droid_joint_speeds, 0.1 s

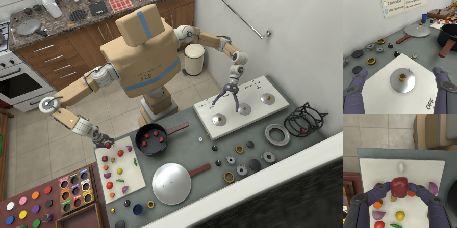R joints 96 91 -107 124 -80 -7 43, 225 -483 893, 1 0 -100, 18 98 0, 27, tips 0 -23 145, 0 21 146. L joints 30 57 -20 100 -59 6 144, 472 271 985, 49 -69 -53, -82 -58 0, 126, tips 0 75 146, 0 -74 147. Torso joints 529. Base. Camera 798 -250 1970, -43 19 -88, 54 84 -8

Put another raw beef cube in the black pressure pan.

[-0.02, -0.73, 0.15, 0.34, -0.11, 0.03, 0.82, 0.90, 0.000, 0.000, 0.000, 0.000, 0.000, 0.000, -0.01, 0.01, 0.01, 0.01, 0.01, 0.00, 0.01, 0.00, 0.000, 0.000, 0.000, 0.000, 0.000, 0.000, 0.000, 0.000, 0.000, 0.00]
